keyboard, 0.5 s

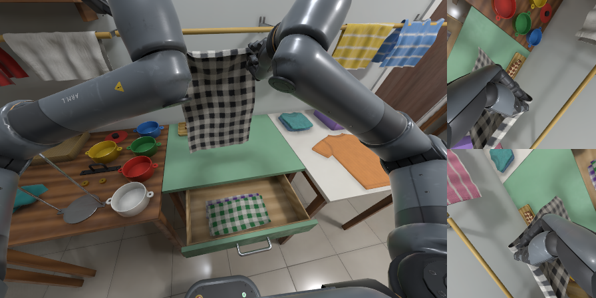R 81 101 484, -44 -10 89, 20 96 20, 0, tips 16 39 124, 24 50 125, 6 46 124, -14 43 57. L -126 102 447, 5 -9 99, 26 -96 -10, 0, tips 16 -39 124, 24 -49 124, 6 -49 125, -14 -42 56. Base. Head -6 45. Camera 1357, 0 70 71, 100 0 0

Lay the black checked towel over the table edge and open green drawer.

R> d19 f25 w55 k1 L> d20 f24 w54 k1
